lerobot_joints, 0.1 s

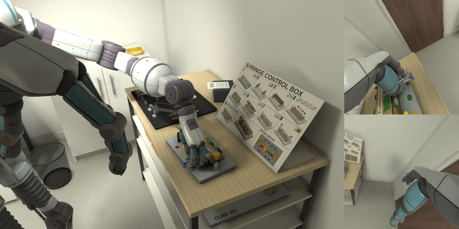R joints 76 68 -35 120 -109 96 -139, 591 -364 534, 0 0 -100, 100 0 0, 119, tips 21 -14 152, 30 130 154, 6 130 155. L joints 56 43 -61 92 70 -51 -17, 693 134 62, 0 -1 -100, -58 82 -1, 13, tips 22 -40 153, 33 -74 155, 10 -74 155. Torso joints 556. Base. Camera 769 -581 729, -16 82 -54, 99 14 -7
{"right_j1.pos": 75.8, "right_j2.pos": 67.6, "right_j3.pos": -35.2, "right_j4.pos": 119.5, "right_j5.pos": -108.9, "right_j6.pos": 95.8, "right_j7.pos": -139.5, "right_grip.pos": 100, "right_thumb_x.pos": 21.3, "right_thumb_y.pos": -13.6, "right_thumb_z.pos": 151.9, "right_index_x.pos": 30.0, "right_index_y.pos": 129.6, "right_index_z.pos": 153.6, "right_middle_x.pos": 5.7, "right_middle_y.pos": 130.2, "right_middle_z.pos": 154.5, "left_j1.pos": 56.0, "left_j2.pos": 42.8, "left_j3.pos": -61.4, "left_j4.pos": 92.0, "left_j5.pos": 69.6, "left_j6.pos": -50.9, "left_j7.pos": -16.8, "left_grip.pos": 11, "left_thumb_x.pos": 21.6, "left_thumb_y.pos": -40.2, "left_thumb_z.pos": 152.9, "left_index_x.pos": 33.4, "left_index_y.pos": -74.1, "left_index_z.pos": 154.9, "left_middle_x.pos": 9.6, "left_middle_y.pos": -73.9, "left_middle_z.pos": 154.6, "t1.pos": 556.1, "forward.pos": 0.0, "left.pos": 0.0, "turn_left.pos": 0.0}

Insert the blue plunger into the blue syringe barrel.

{"right_j1.pos": 75.8, "right_j2.pos": 67.6, "right_j3.pos": -35.2, "right_j4.pos": 119.5, "right_j5.pos": -109.0, "right_j6.pos": 95.8, "right_j7.pos": -139.4, "right_grip.pos": 100, "right_thumb_x.pos": 21.2, "right_thumb_y.pos": -13.5, "right_thumb_z.pos": 151.9, "right_index_x.pos": 30.0, "right_index_y.pos": 129.5, "right_index_z.pos": 153.6, "right_middle_x.pos": 5.7, "right_middle_y.pos": 130.2, "right_middle_z.pos": 154.5, "left_j1.pos": 55.9, "left_j2.pos": 42.9, "left_j3.pos": -61.4, "left_j4.pos": 92.0, "left_j5.pos": 69.5, "left_j6.pos": -50.9, "left_j7.pos": -16.7, "left_grip.pos": 0, "left_thumb_x.pos": 22.5, "left_thumb_y.pos": -47.3, "left_thumb_z.pos": 151.2, "left_index_x.pos": 32.6, "left_index_y.pos": -69.6, "left_index_z.pos": 153.6, "left_middle_x.pos": 9.0, "left_middle_y.pos": -69.9, "left_middle_z.pos": 153.1, "t1.pos": 556.2, "forward.pos": 0.0, "left.pos": 0.0, "turn_left.pos": 0.0}
